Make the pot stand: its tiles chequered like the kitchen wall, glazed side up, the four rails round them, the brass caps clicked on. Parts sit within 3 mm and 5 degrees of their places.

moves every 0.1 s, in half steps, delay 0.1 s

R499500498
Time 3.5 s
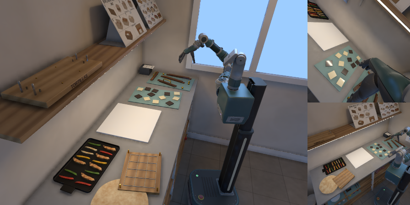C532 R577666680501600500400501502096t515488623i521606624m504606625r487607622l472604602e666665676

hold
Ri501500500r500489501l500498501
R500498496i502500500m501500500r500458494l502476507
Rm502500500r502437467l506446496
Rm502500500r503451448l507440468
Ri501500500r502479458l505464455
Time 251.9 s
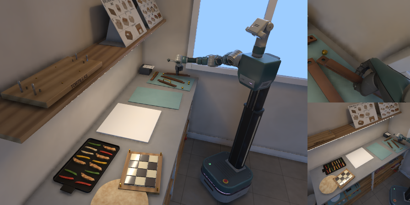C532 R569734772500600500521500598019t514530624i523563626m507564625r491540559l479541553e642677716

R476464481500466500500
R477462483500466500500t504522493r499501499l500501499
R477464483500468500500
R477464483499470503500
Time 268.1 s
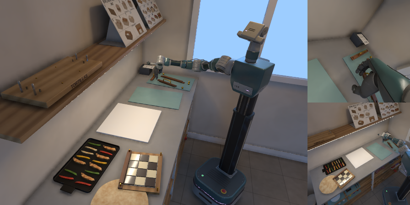C532 R518718720500600500492500600035t515522625i523572626m506572625r490540566l479539560e602675680

B480492467
B487494477
B493497488
hold
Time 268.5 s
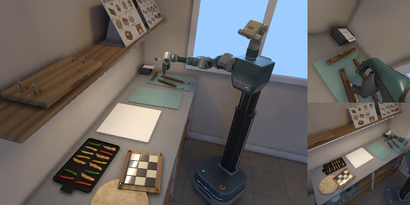C532 R534718741500600500501500600035t515522625i523572626m506572625r490540566l479539560e616675696

hold
hold
hold
hold
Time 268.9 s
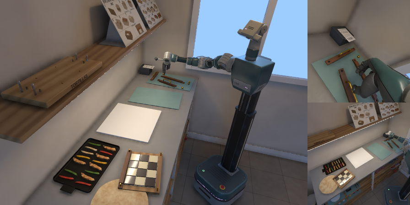C532 R534718740500600500501500600035t515522625i523572626m506572625r490540566l479539560e617675696

hold
hold
hold
R510504505
R519512512500502500500
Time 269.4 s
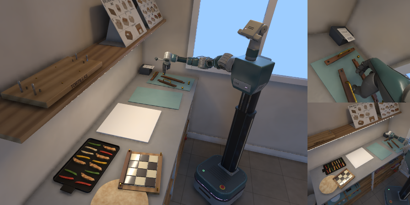C532 R534719741500600500501500600035t515522625i523572626m506572625r490540566l479539560e617675697

R528518517500508500500
R532522522500516500500
R537526525500526500500
R539528526500532500500
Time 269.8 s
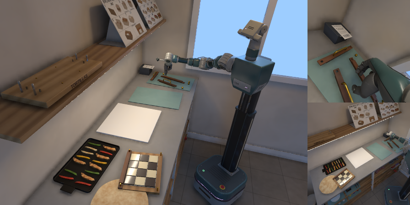C532 R539722745500600500507500600035t515522625i523572626m506572625r490540566l479539560e619676696

R539528526502534499500
R538528527502536499500
R534524524500534500500
R532522522500530500500
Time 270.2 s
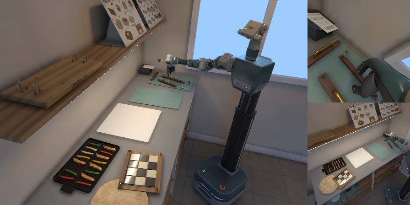C532 R546728750500600500528500596035t515522625i523572626m506572625r490540566l479539560e619679695

R530520519500524500500e483494500
R527518516499520498500
R524514512500516500500
R519510510502512499500
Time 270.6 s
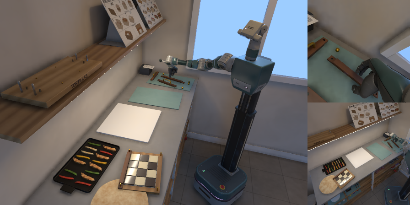C532 R553733756500600500547500588035t515522625i523572626m506572625r490540566l479539560e616678695

R516508509502508499500
R514508508
R510506505
R507502502
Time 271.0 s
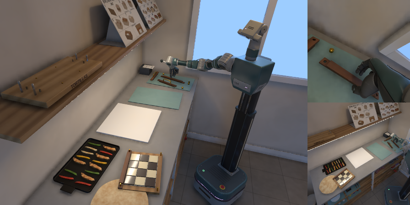C532 R557736759500600500554500584035t515522625i523572626m506572625r490540566l479539560e616679694

R504500499
hold
hold
R503498497
hold
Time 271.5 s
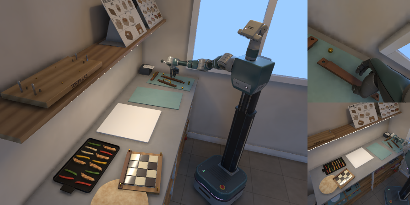C532 R557736759500600500554500584035t515522625i523572626m506572625r490540566l479539560e616679694

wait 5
R500498496
hold
hold
hold
R501508497
R501518497
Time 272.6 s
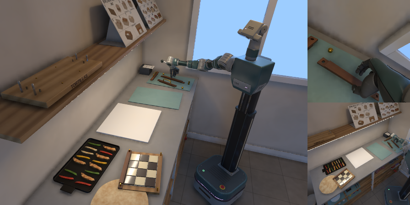C532 R557736759500600500554500584035t515522625i523572626m506572625r490540566l479539560e617679694

R501522497
R500522496500498500500
R503516497
R503510497
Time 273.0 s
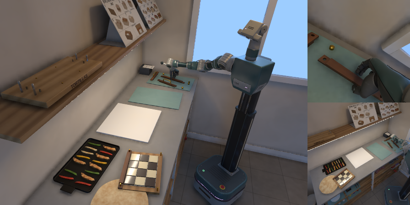C532 R557741759500600500554500584035t515522625i523572626m506572625r490540566l479539560e615680693

hold
hold
hold
Rt500506500i500494500m500495500
hold
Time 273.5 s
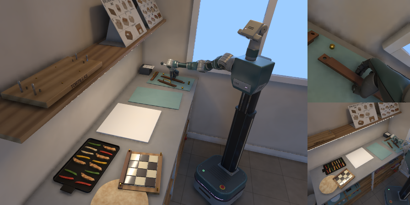C532 R557742759500600500553500584035t515522625i523572626m506571625r490540566l479539560e615681693

Rt500505500i500493500m500495500
Rt500505500i500493500m500495500
Rt500505500i500493500m500495500
Rt500500499i500499499m500495500
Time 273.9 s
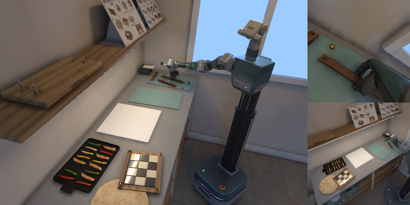C532 R557742759500600500553500584022t515528625i524564626m506565626r490540566l479539560e615681693

Rt501506498i500495498m500498499
Rt502516495i499492497m499495497r500500498l500500498
Rt502524493i498488497m499492496r500500497l500500497
Rt502525492i498487496m499490496l501500497
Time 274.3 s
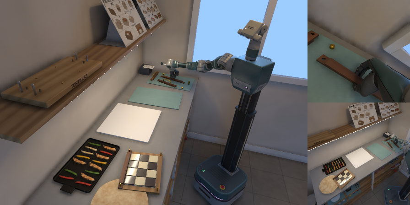C532 R557742759500600500553500584019t515528624i524562626m506563625r490540565l479539559e615681693

R502492495r500500497l501501497
R501482491t503523492r500500497
R499468485500496500500r500500497l500500498
R496452478500490500500r500500497l500500498
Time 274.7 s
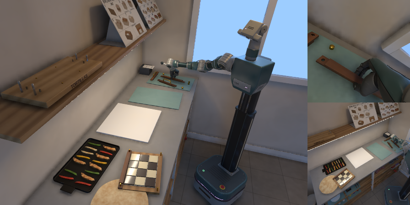C532 R557740759500600500553500585019t514529624i524562626m506563625r490540561l479540555e616681693

R491444465500482500500
R486442450500474500500r500501497l500501498
R485448437500470500500
R482458430500468500500e531496508
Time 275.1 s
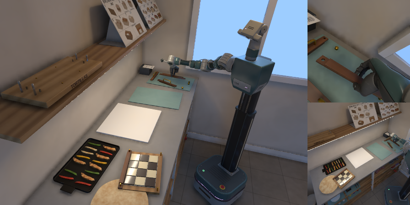C532 R555729750500600501540499592019t514529624i524562626m506563625r491541558l479540553e623680695

R479468427498466501500r499501499l500501499
R478474425498466501500
R478478425498468501500
R480480424500470500500i497486495m500489495r500501499
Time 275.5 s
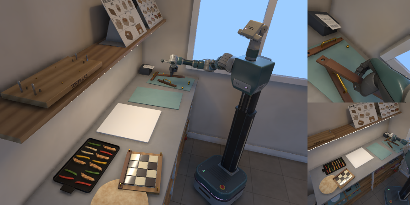C532 R551723737500600500519500598019t514529624i524562626m506563625r490542557l478541551e630680696

R483482432500476500500
R485484442500482500500e496494501
R488488457498490501500
R492490473
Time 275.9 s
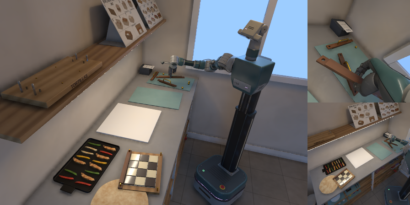C532 R548719723500600500501500600018t514529624i524562626m506563625r490542556l478541551e632681696

R496494484
hold
hold
hold
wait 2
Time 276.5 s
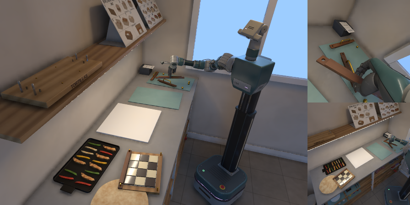C532 R547718719500600500499500600018t514529624i524562626m506563625r490542556l478541551e631681696

R499500498
hold
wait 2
B502501502
B506503510
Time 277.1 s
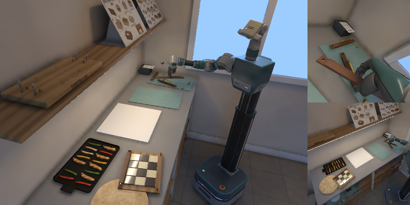C532 R546719719500600500499500600018t514529624i524562626m506563625r490542556l478541551e631681696

Rt504523492 B513506521
R498498494502498499500 B520509532
B527512542
B532515551
